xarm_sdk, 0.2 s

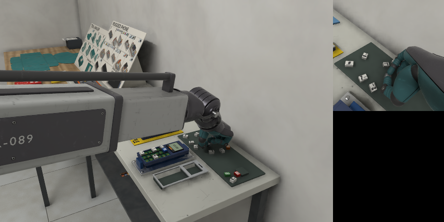R 782 55 11, 1 24 -97, 100 -7 -1, 0, tips 18 37 104, 20 56 103, 6 33 78, -8 29 71, -16 31 62. Base. Camera 176 -379 479, 63 64 -43, 72 -70 1
arm.set_servo_cartesian([782.3, 55.0, 11.1, -179.5, -13.7, 85.6])
arm.set_gripper_position(0)
arm.move_thumb(18.1, 37.2, 104.1)
arm.move_index(19.8, 56.3, 103.4)
arm.move_middle(6.4, 33.1, 78.3)
arm.move_ring(-8.1, 29.1, 70.9)
arm.move_little(-16.3, 30.7, 61.6)
base.move(0.0, 0.0, 0.0)

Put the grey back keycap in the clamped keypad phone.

arm.set_servo_cartesian([780.3, 55.0, 24.3, -178.9, -13.3, 93.1])
arm.move_thumb(18.1, 38.2, 102.1)
arm.move_index(19.9, 53.8, 102.1)
arm.move_middle(6.3, 32.5, 76.7)
arm.move_ring(-8.2, 28.7, 68.9)
arm.move_little(-16.4, 31.2, 62.1)
base.move(-0.2, 0.0, 0.0)
